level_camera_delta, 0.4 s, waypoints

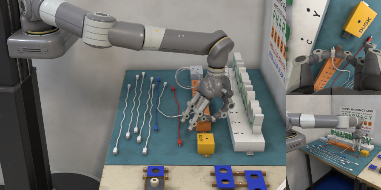R 222 805 1441, -5 100 -2, -94 -5 -34, 8, tips 0 -18 158, 30 99 175, 0 13 160, -30 100 175. Base. Camera 1660, -1 44 90, 100 3 0

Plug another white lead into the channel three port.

R500519500500500500492t500504499i500500500m500494497r500500500 B500500500
